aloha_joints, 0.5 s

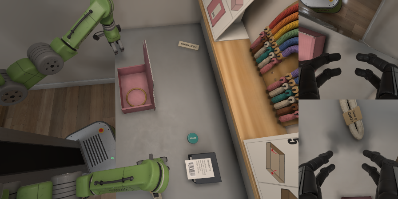R joints 18 -27 70 70 65 -149 -117, 428 -297 68, 2 6 -100, -94 33 0, 68, tips 18 -42 147, 18 42 146, -18 41 147, -18 -41 147. L joints 16 0 79 28 52 -137 -55, 537 329 119, 0 0 -100, 0 100 0, 30, tips 19 23 130, 18 -23 130, -18 -23 130, -18 23 131. Torso joints 653. Base. Camera 450 -261 799, 14 32 -94, 88 -47 -2
[0.282, 0.000, 1.386, 0.484, 0.902, -2.383, -0.957, 0.24, 0.019, 0.023, 0.130, 0.018, -0.023, 0.130, -0.018, -0.023, 0.130, -0.018, 0.023, 0.131, 0.321, -0.470, 1.225, 1.224, 1.129, -2.599, -2.037, 0.54, 0.018, -0.042, 0.147, 0.018, 0.042, 0.146, -0.018, 0.041, 0.147, -0.018, -0.041, 0.147, 0.653, 0.000, 0.000, 0.000]

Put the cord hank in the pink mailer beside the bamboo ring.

[0.282, 0.003, 1.387, 0.481, 0.903, -2.386, -0.956, 0.24, 0.019, 0.023, 0.130, 0.018, -0.022, 0.130, -0.018, -0.022, 0.130, -0.018, 0.023, 0.131, 0.592, -0.444, 1.124, 1.286, 1.146, -2.640, -2.652, 0.54, 0.018, -0.042, 0.147, 0.018, 0.042, 0.146, -0.018, 0.042, 0.146, -0.018, -0.042, 0.146, 0.652, 0.000, 0.000, 0.000]
